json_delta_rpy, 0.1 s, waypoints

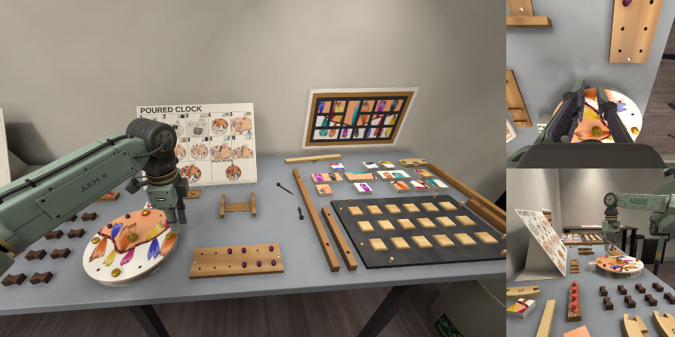R 623 192 942, 0 1 -100, -100 -5 0, 20. Base. Camera 245 -2 1363, 83 -2 -55, -2 -100 0

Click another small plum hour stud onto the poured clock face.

{"arm": {"position": {"x": -26.2, "y": -77.6, "z": -0.1}, "rotation": {"roll": -0.7, "pitch": 0.0, "yaw": 0.0}}, "base": {"forward": -0.3, "left": -0.5, "turn_left": 0.0}}
